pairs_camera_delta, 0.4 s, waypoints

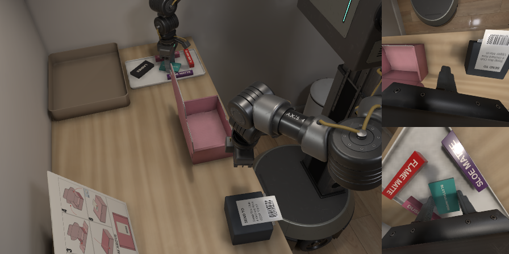R -88 -266 1489, 3 65 76, -24 74 -63, 54. L 134 96 989, -1 52 85, -2 85 -52, 0. Camera 1770, -3 -65 -76

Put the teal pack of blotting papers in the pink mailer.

R: position x=+1 y=-5 z=-8 rotation rx=+0.0 ry=-0.3 rz=-0.4 grip=-6 | L: rotation rx=-0.1 ry=-0.1 rz=-0.1
